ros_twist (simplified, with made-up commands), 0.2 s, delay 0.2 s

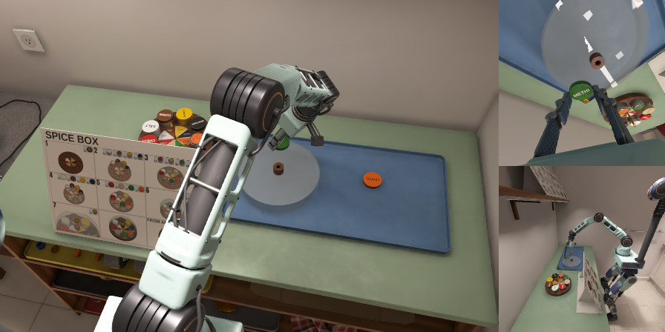R 655 -78 114, 24 35 -90, -84 54 -1, 50. Base. Camera -153 -221 1043, 59 18 -79, 22 -97 -6

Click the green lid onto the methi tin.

twist: {linear: {x: -0.030, y: 0.207, z: 0.001}, angular: {x: 0.03, y: -0.01, z: 0.71}}
gripper: {position: 0.041}
cmd_vel: {linear: {x: 0.000, y: 0.000}, angular: {z: 0.00}}
